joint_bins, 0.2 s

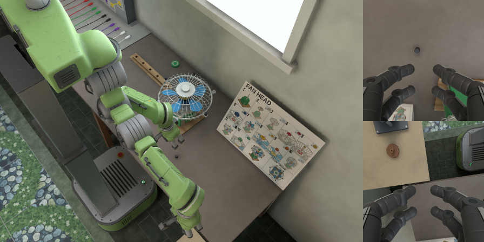R joints 97 1 92 21 118 151 -63, 23 -661 310, 1 0 -100, 12 99 0, 20, tips 19 -18 146, 18 18 147, -18 19 147, -18 -18 147. L joints -77 23 29 47 31 -119 26, 247 -326 138, 18 -2 -98, -1 100 -2, 27, tips 19 21 147, 18 -21 146, -18 -21 146, -18 21 146. Torso joints 828. Base. Camera -165 -854 1350, 35 40 -84, 75 -66 0

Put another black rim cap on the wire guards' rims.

131 130 127 127 128 128 127 41 128 128 128 128 128 128 128 128 128 128 128 128 127 147 108 114 115 150 96 53 128 128 128 128 128 128 128 128 128 128 128 128 128 128 128 128
